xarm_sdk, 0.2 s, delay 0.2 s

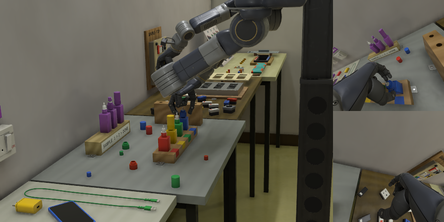R 540 -371 170, 0 1 -100, 88 -48 0, 47, tips 15 4 124, 15 89 125, 6 43 74, -10 40 66, -22 39 60. L 369 -42 101, 2 -1 -100, -92 -39 -2, 35, tips 15 -22 124, 24 -72 125, 6 -72 125, -10 -40 66, -21 -39 60. Base. Camera -116 1641 576, 30 -92 -26, -95 -30 -4
right.set_servo_cartesian([539.5, -371.2, 170.1, 180.0, -0.3, 61.5])
right.set_gripper_position(416)
right.move_thumb(15.2, 4.4, 124.0)
right.move_index(14.8, 89.3, 125.3)
right.move_middle(6.4, 43.4, 74.4)
right.move_ring(-9.7, 39.9, 66.2)
right.move_little(-21.6, 38.7, 59.7)
left.set_servo_cartesian([368.6, -42.4, 101.5, -178.9, -1.0, -67.2])
left.set_gripper_position(313)
left.move_thumb(15.0, -21.6, 124.1)
left.move_index(23.7, -72.0, 125.1)
left.move_middle(6.0, -71.9, 125.4)
left.move_ring(-9.8, -40.1, 66.0)
left.move_little(-21.5, -38.6, 59.6)
base.move(0.0, 0.0, 0.0)

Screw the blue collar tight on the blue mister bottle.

right.set_servo_cartesian([539.1, -371.7, 170.2, 179.9, -0.3, 61.4])
right.set_gripper_position(412)
right.move_thumb(14.9, 5.2, 124.3)
right.move_index(14.8, 89.2, 124.9)
right.move_middle(6.4, 43.5, 74.6)
right.move_ring(-10.0, 40.0, 65.8)
right.move_little(-21.4, 38.7, 59.7)
left.set_servo_cartesian([367.7, -40.7, 101.5, -179.4, -0.5, -66.3])
left.move_thumb(15.1, -21.4, 124.1)
left.move_index(23.6, -71.6, 125.0)
left.move_middle(6.0, -71.1, 125.4)
left.move_ring(-9.9, -40.1, 65.8)
left.move_little(-21.3, -38.6, 59.6)
base.move(0.2, 0.0, 0.0)
